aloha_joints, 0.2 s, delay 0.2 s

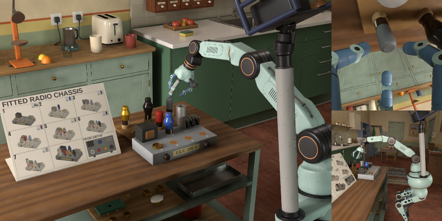R joints -1 41 47 15 58 -64, 730 70 142, 40 23 -88, 42 81 41, 54, tips 0 -35 146, 30 17 146, -31 18 146. Torso joints 153. Base. Camera -838 1166 854, 77 -51 -39, -55 -83 0
[-0.017, 0.711, 0.813, 0.268, 1.004, -1.121, 0.38, 0.000, -0.035, 0.146, 0.030, 0.017, 0.146, -0.031, 0.018, 0.146, 0.153, 0.000, 0.000, 0.000]

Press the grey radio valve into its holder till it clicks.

[-0.037, 0.829, 0.725, 0.262, 0.965, -1.109, 0.30, 0.000, -0.030, 0.146, 0.024, 0.014, 0.146, -0.026, 0.014, 0.146, 0.153, 0.000, 0.000, 0.000]
